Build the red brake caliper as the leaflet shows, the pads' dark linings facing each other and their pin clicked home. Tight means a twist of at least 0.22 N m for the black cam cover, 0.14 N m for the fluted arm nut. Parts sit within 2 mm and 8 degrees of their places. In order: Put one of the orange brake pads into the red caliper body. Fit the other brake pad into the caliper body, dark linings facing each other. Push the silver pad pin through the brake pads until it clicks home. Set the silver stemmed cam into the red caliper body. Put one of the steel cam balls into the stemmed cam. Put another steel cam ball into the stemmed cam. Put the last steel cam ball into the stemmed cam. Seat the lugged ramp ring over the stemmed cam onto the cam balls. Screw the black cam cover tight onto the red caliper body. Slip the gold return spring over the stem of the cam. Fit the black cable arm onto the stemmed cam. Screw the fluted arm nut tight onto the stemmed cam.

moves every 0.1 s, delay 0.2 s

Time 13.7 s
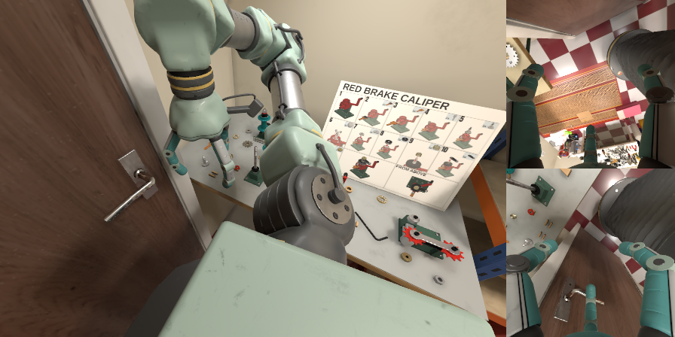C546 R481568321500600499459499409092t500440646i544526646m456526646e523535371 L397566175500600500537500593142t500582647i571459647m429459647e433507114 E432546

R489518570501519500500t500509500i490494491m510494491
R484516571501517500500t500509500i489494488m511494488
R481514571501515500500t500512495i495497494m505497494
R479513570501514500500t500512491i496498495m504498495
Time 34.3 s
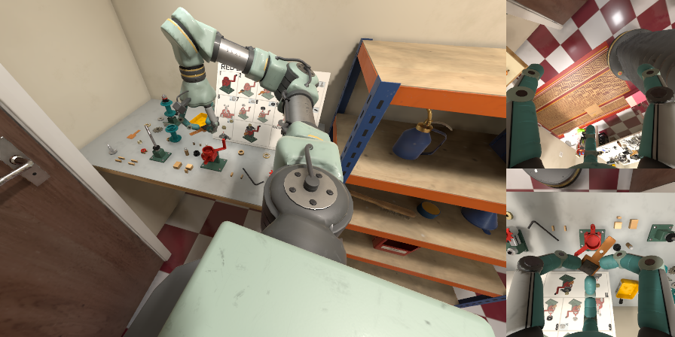C546 R464583372500600500430500572030t500476632i520511632m481510632e528550368 L396565172500600500537500593142t500582647i571459647m429459647e433510109 E432546

R497529499
R498529499
R498526499500499500500
R499518498
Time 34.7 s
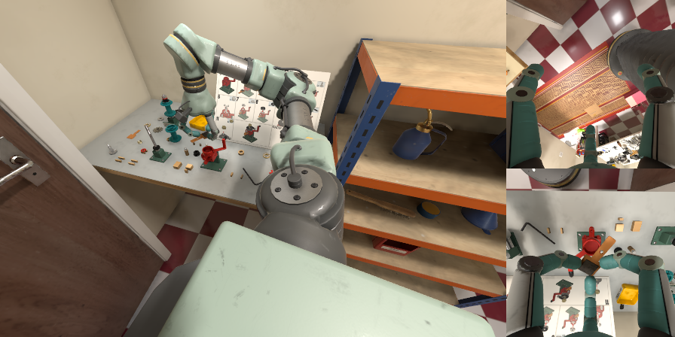C546 R463591371500600500430500572030t500476632i520511632m481510632e528555369 L396566172500600500537500593142t500582647i571459647m429459647e433510109 E432546

hold
hold
hold
hold
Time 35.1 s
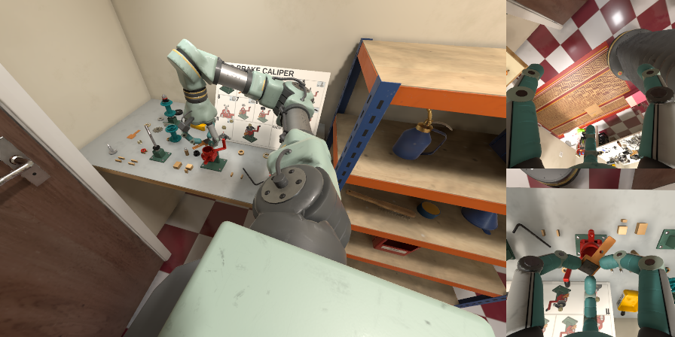C546 R463597372500600500430500571030t500476632i520511632m481510632e528561368 L396565172500600500537500593142t500582647i571459647m429459647e433510109 E432546

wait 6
R499499498
hold
R498499498
hold
hold
R500499499
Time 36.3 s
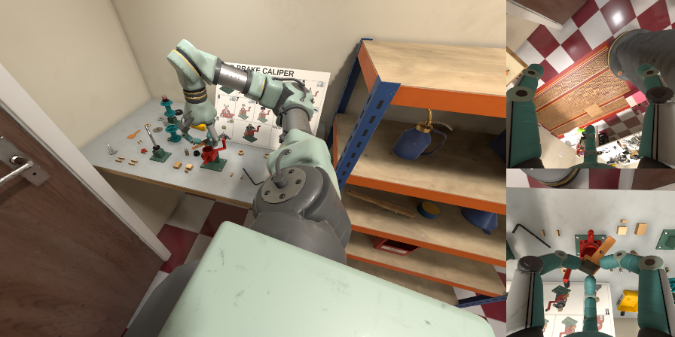C546 R463597371500600500430500571030t500476632i520511632m481510632e527561368 L396566172500600500537500593142t500582647i571459647m429459647e433510109 E432546

hold
R500502499
R500508499
R499513499
R499516499500499500500
R499516499i493498496m505498498
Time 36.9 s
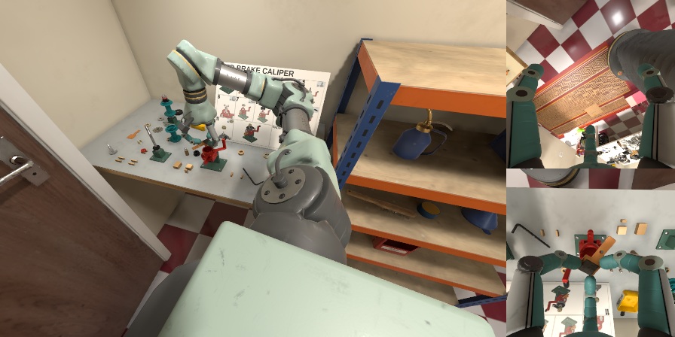C546 R463598372500600500430500571030t500476632i520511632m481510632e527563368 L396566172500600500537500593142t500582647i571459647m429459647e433510109 E432546

R500513498
R500509498
Rm506498497
Ri494497497
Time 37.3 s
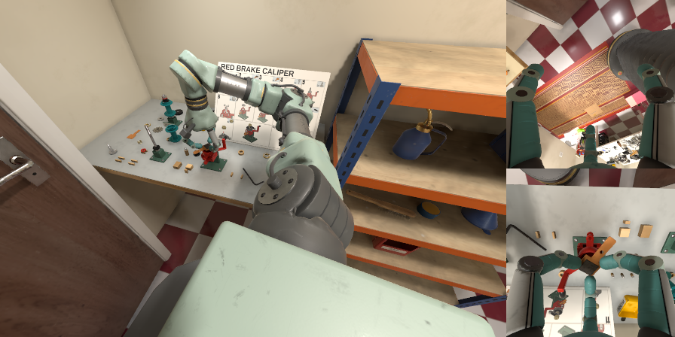C546 R462603372500600500429500570030t500476632i520512632m480510632e528566368 L396565172500600500537500593142t500582647i571459647m429459647e433510109 E432546

hold
hold
Rt500501500i497499499m503499499
Rt500501500i499500500m500500501
Rt500498500i501501500m499501500
